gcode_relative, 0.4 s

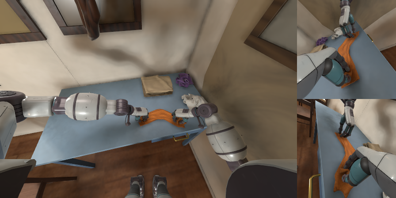R 442 -231 826, -1 0 -100, 49 87 0, 19, tips 21 38 154, 30 77 155, 6 78 155. L 454 50 826, -1 1 -100, -45 89 1, 14, tips 21 -41 153, 30 -75 155, 6 -76 154. Base. Head 0 52. Camera 102 0 1542, 62 0 -79, 0 -100 0

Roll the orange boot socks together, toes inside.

T1 G91 G1 X-1.6 Y-4.1 Z-0.3 A0.0 B0.0 C0.0 S25.7
T1 M100 (thumb) 0.1 -2.8 0.1
T1 M100 (index) 0.1 3.7 0.4
T1 M100 (middle) 0.0 4.7 -0.3
T2 G91 G1 X-2.8 Y4.4 Z0.6 A0.0 B0.0 C0.0 S19.3
T2 M100 (thumb) -0.8 3.4 0.1
T2 M100 (index) 0.0 -3.1 0.2
T2 M100 (middle) -0.2 -1.0 -0.1
